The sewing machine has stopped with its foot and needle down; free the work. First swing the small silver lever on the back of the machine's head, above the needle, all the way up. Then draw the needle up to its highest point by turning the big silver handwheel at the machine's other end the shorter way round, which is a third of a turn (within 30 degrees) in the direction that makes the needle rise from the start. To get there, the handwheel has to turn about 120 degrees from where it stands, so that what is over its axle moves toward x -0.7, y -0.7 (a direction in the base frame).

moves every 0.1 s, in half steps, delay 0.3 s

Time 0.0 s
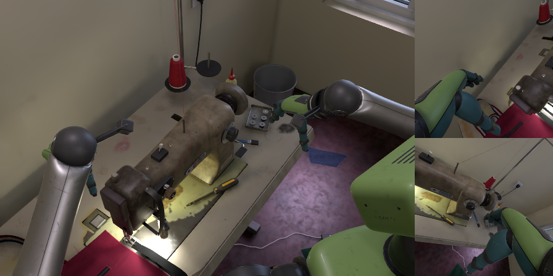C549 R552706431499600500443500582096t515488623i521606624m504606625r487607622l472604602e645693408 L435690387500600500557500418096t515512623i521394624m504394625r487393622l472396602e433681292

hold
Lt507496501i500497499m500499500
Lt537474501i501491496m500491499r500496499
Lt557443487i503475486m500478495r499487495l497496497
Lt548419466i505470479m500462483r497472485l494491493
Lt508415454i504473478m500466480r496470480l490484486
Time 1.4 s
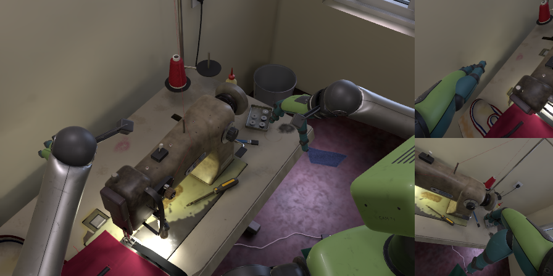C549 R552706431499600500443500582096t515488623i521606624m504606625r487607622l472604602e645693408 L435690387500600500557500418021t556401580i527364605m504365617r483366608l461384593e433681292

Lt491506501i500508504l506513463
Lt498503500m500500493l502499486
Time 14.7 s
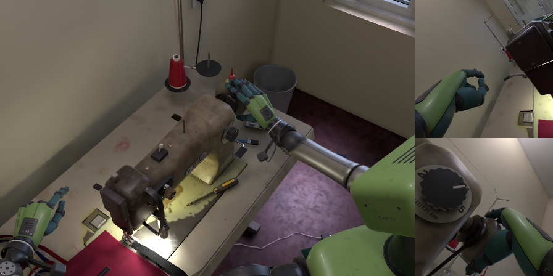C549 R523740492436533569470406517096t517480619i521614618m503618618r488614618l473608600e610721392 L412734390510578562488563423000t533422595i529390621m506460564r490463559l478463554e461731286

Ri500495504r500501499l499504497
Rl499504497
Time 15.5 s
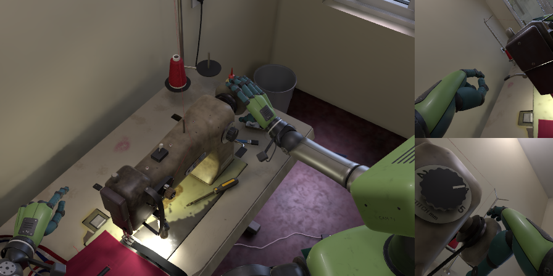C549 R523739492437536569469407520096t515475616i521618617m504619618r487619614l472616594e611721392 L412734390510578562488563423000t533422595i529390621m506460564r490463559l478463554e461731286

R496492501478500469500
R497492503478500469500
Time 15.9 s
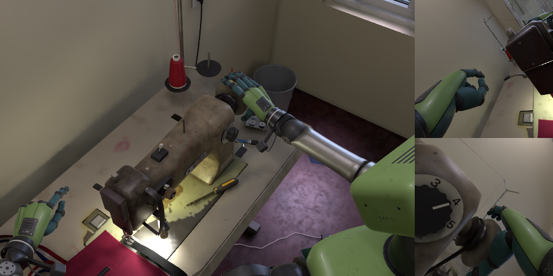C549 R522738492446558562452419534096t515474615i521619616m504620617r487620614l472615594e617720395 L412734390510578562488563423000t533422595i529390621m506460564r490463559l478463554e461731286

R495494506478500469500
R495496504478500469500
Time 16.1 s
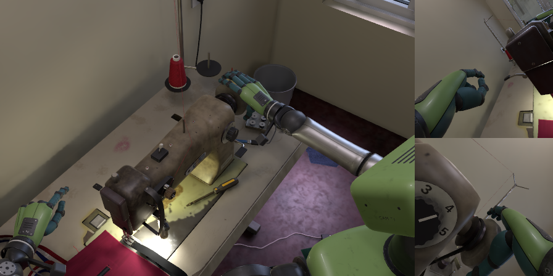C549 R521737492454568556444428541096t515474615i521619616m504620617r487620614l472615594e619715398 L412734390510578562488563423000t533422595i529390621m506460564r490463559l478463554e461731286

R497496505478500469500
R495496504478500469500
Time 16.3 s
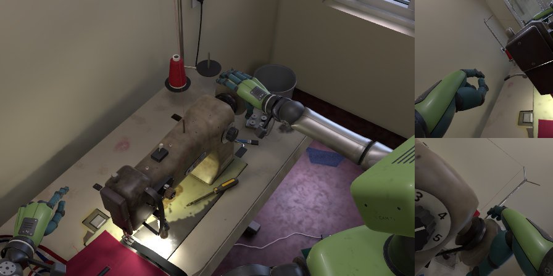C549 R521737493462578550436439546096t515474615i521619616m504620617r487620614l472615594e619708403 L412734390510578562488563423000t533422595i529390621m506460564r490463559l478463554e461731286

R494496506478500469500
R493496504478500469500t500502501i500499501m500497502r500496502l500497502
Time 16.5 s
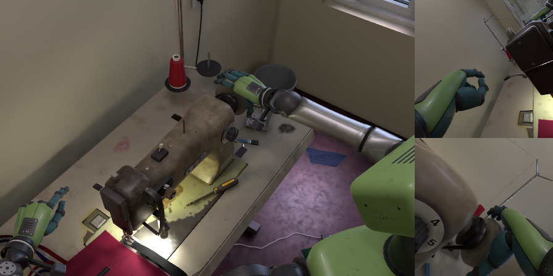C549 R521737493472586543430451551096t515474615i521619616m504620617r487620614l472615594e617699407 L412734390510578562488563423000t533422595i529390621m506460564r490463559l478463554e461731286

R492496502482500474500t500508505i500493505m500491506r500491506l500492506e432452496
R494496502486500481500t500512507i500489507m500488507r500487508l500489508e441460491
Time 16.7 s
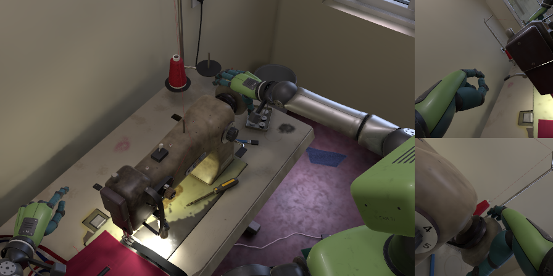C549 R521737493482592536425464555096t515474615i521619616m504620617r487620614l472615594e611692408 L412734390510578562488563423000t533422595i529390621m506460564r490463559l478463554e461731286

Ri500488507m500488505r500488505l500490506e467478494
Rt500507503i500488505m500488502r500487502l500490505
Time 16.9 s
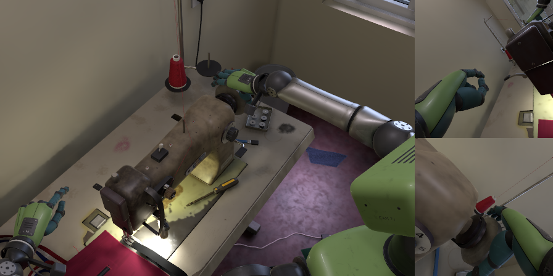C549 R520737493492595529421476557096t515477617i521617618m504616620r487616616l473610599e604687408 L412734390510578562488563423000t533422595i529390621m506460564r490463559l478463554e461731286

Ri500499500m500499500r500492501l500496502 L500500500
Rt501514504i500494502m500497501r500500501l499503499
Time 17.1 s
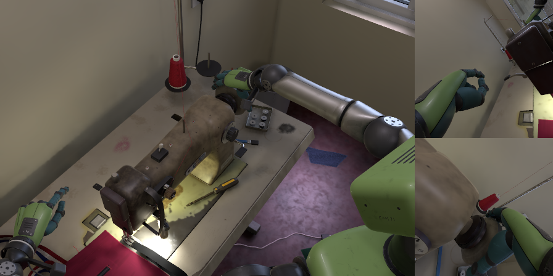C549 R520737493495596526421481558096t515485622i521609622m504609624r487607621l472602603e600684407 L411734390510578562488563423000t533422595i529390621m506460564r490463559l478463554e461731286

Rt501529505i499487503m500493501r500503500
Rt501539504i499480505m500488502
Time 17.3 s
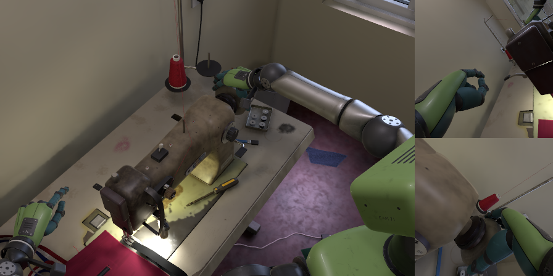C549 R520737493495596526420481557096t515485622i521608623m504608624r488600621l473597606e599684407 L411734390510578562488563423000t533422595i529390621m506460564r490463559l478463554e461731286

R501502502m500487501
Rt502540504i498476506m501482503r500497500l501498501
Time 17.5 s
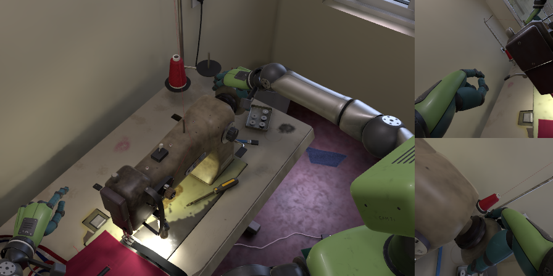C549 R520737493495596526421481558096t515488623i522608623m504609624r487603622l472601604e600684407 L412734390510578562488563423000t533422595i529390621m506460564r490463559l478463554e461731286

hold
Ri497477505m501482502
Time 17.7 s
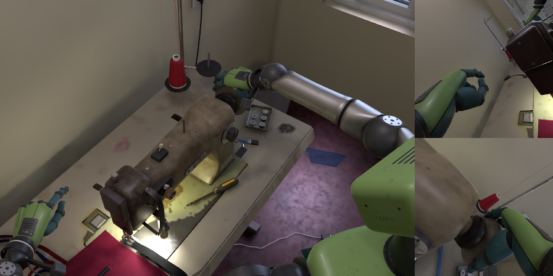C549 R520736493495596526420481557096t515489623i522608623m504610624r487603622l472602604e600684407 L412734390510578562488563423000t533422595i529390621m506460564r490463559l478463554e461731286

hold
R503506501504502507500
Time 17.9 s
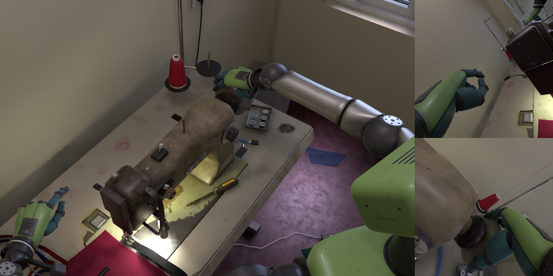C549 R520736493495596526420481557096t515488623i523607624m504609625r488601622l472600605e600684407 L412734390510578562488563423000t533422595i529390621m506460564r490463559l478463554e461731286

R504506501510502513500
R506508500517502522500
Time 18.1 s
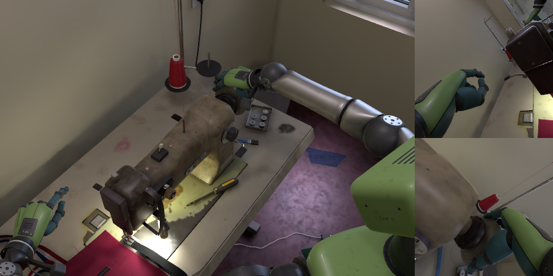C549 R520736493495596526420481557096t515488623i523606624m504608625r488600622l472600605e600684407 L412734390510578562488563423000t533422595i529390621m506460564r490463559l478463554e461731286

R508508500522502531500
R508510500524500537500t505541504i496480504
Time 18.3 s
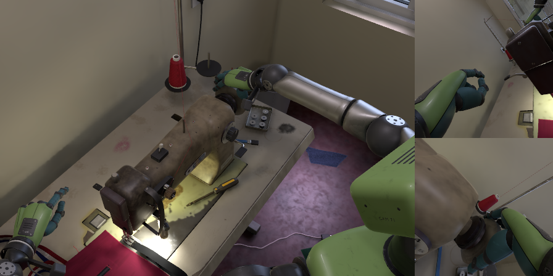C549 R520736493491595529421475557096t514488623i523605624m504608625r488600622l472600605e605685408 L412734390510578562488563423000t533422595i529390621m506460564r490463559l478463554e461731286

R506510498524500537500
R504508499524500537500
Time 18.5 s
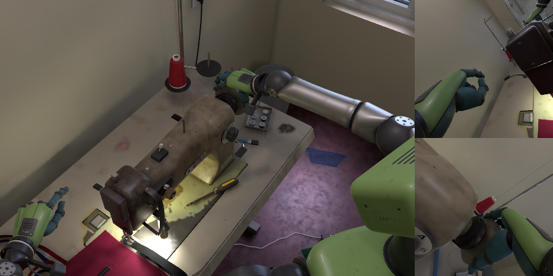C549 R521736492482591537424464555096t513488623i523605624m504608625r488600622l472600605e613688409 L411734390510578562488563423000t533422595i529390621m506460564r490463559l478463554e461731286

R504508499524500537500
R504508499526500536500t507541504i495481504
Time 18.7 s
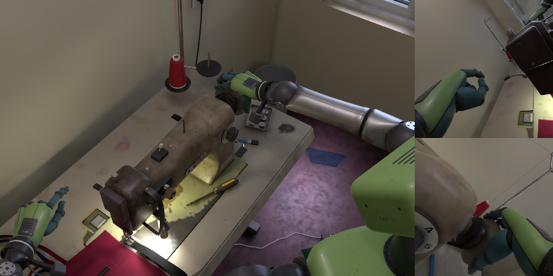C549 R521736492472585544429450551096t513488623i523605625m504608625r488600622l472600605e619695408 L412734390510578562488563423000t533422595i529390621m506460564r490463559l478463554e461731286

R502506499526500538500
R502506499526502538500
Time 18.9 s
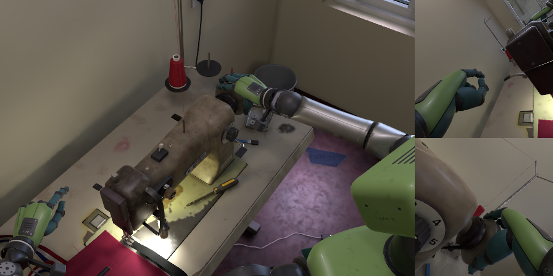C549 R522737492462578550436439546096t513488623i523605625m504608625r487600622l472600605e621705404 L412734390510578562488563423000t533422595i529390621m506460564r490463559l478463554e461731286

R503508501526502538500
R501508502526502538500
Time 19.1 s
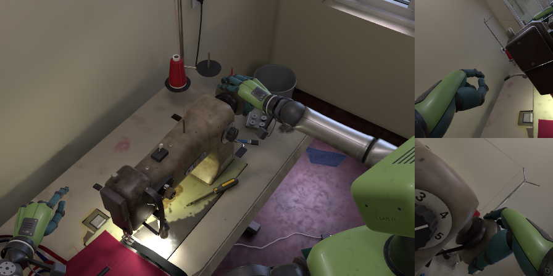C549 R522737492453568556443428540096t514488623i523604625m504608625r487600622l472600605e621714399 L412734390510578562488563423000t533422595i529390621m506460564r490463559l478463554e461731286

R501506502524502537500
R498504501521502533500t507542504i494482504e453498490
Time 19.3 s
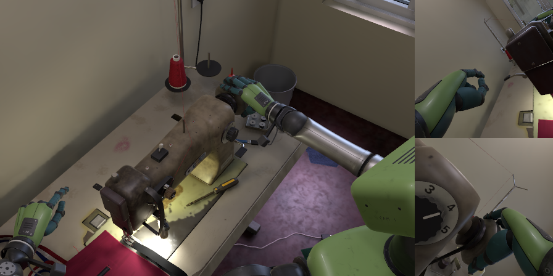C549 R522738492446557562452419533096t514488623i523604625m504608625r487600622l472600605e618721394 L412734390510578562488563423000t533422595i529390621m506460564r490463559l478463554e461731286

R499504503517502528500e457484503
R497500503513502521500
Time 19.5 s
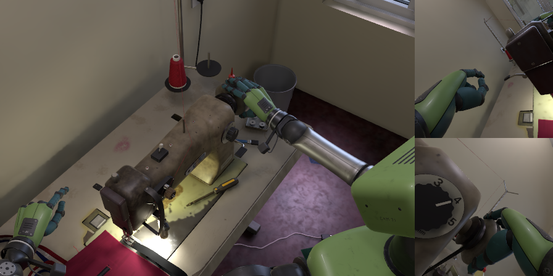C549 R523738491440545566462411526096t514488623i523604625m504608625r487600622l472600605e613724390 L412734390510578562488563423000t533422595i529390621m506460564r490463559l478463554e461731286

R497498503507502517500
Rt509542504m502484502
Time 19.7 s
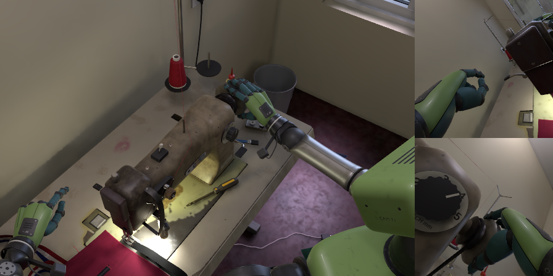C549 R523739491436535569470407520096t514488623i522605625m503608625r487600622l472600605e610723391 L412734390510578562488563423000t533422595i529390621m506460564r490463559l478463554e461731286

R497496503502500508500
hold
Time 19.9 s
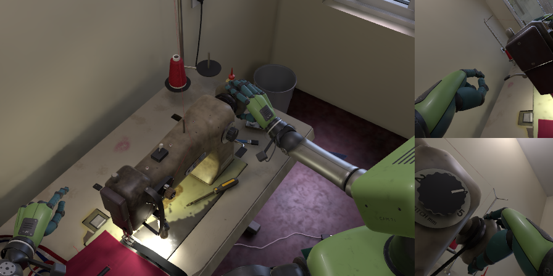C549 R523739491435531570474405518096t514488623i522605625m503608625r487600622l472600605e608722391 L412734390510578562488563423000t533422595i529390621m506460564r490463559l478463554e461731286

hold
R497494503t506531505i495486503m501488501
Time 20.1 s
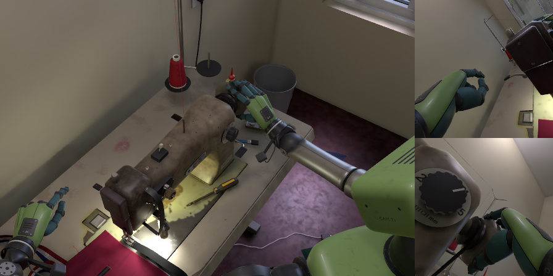C549 R523739491435530570474405517096t515488623i522605625m504608625r487600622l472600605e608722391 L412734390510578562488563423000t533422595i529390621m506460564r490463559l478463554e461731286

R499494503t502510503i498496502m501496501
R500494500t500499500i500501500m500501500r500501500e503498501
R505492496500502506500l500501500e513504500
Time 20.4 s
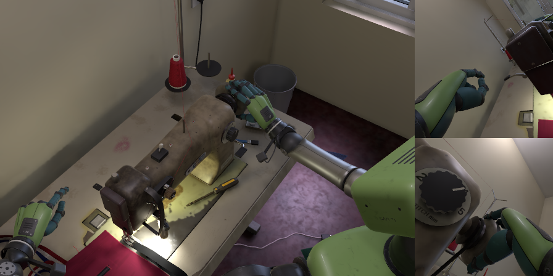C549 R523739491435530570474405517096t515488623i522605625m504608625r487600622l472600605e608722391 L412734390510578562488563423000t533422595i529390621m506460564r490463559l478463554e461731286

R513490490t501500500i500502500m500502499r500502500l500502499
R523488480t500500499i500502499m500503498r500503500l500502499
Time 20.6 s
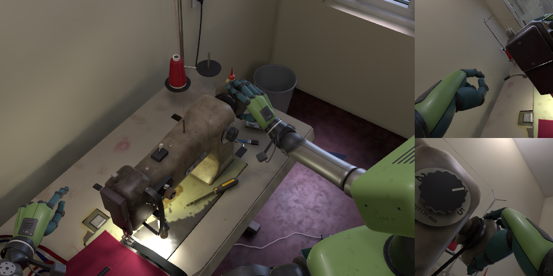C549 R523739491435530570474405517096t514485622i522605624m504608625r487600622l472600605e608722391 L411734390510578562488563423000t533422595i529390621m506460564r490463559l478463554e461731286

R535486472t500496497i500506496m500505496r500507499l500506497
R544484465t500490495i499510494m500509493r500512495l500514490
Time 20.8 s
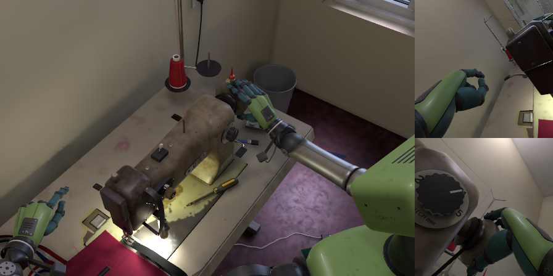C549 R524738490435529570476405517096t515485622i522606624m504609625r487601622l473600605e611723390 L411734390510578562488563423000t533422595i529390621m506460564r490463559l478463554e461731286

R549478464t499489494i499515491m500510493r500514493l500513490
R550472466r500510494
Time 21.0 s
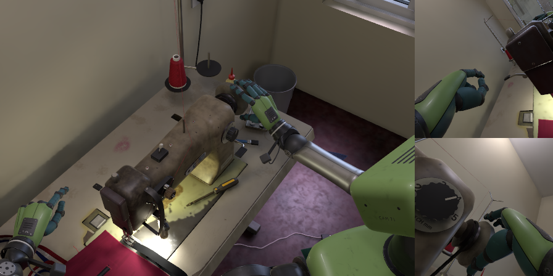C549 R528736487435529570476404517096t515483620i522606624m504612623r487605622l473602603e618728388 L411734390510578562488563423000t533422595i529390621m506460564r490463559l478463554e461731286

R546468473t501496497i500507494r500508495
R545466477t500498498i500503497
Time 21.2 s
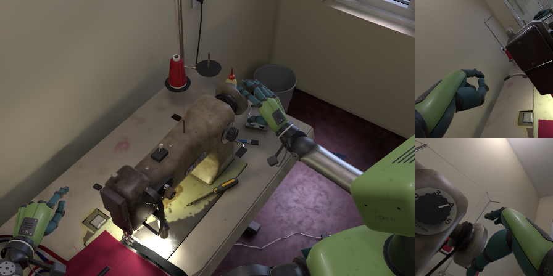C549 R534734483435529570476404517096t515476617i521614621m504618618r487614617l473611598e626732384 L411734390510578562488563423000t533422595i529390621m506460564r490463559l478463554e461731286

R545468482t500500499i500501499l499504497
R537472484
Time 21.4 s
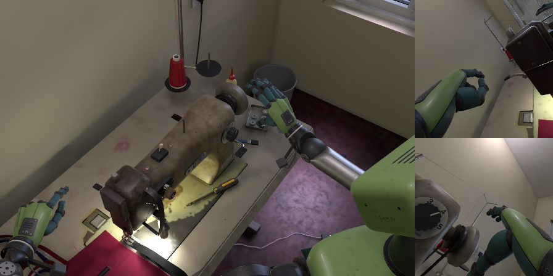C549 R539730480435529570476404517096t514473615i521620616m504621616r487619614l473612596e632735381 L411734390510578562488563423000t533422595i529390621m506460564r490463559l478463554e461731286

R528478489l499504496
R518484492l499503497
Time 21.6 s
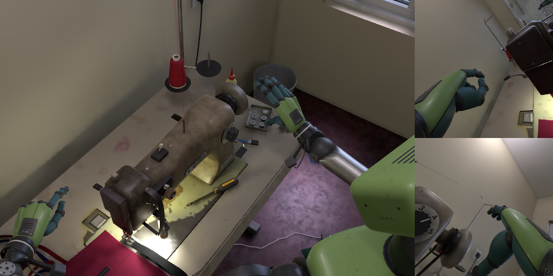C549 R544727478435529570476404517096t515472614i521621615m504622616r487622612l473613596e638736379 L412734390510578562488563423000t533422595i529390621m506460564r490463559l478463554e461731286

hold
hold
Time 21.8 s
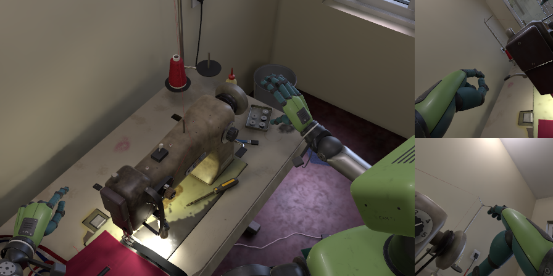C549 R547724477435528570476404517096t515473614i521621615m504622616r487622612l472616594e642736378 L412734390510578562488563423000t533422595i529390621m506460564r490463559l478463554e461731286

R500500500
hold
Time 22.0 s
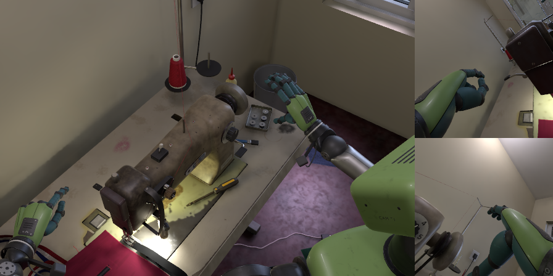C549 R548723476435528570476404517096t515473614i521621615m504622616r487622612l472616594e643736377 L412734390510578562488563423000t533422595i529390621m506460564r490463559l478463554e461731286

hold
hold
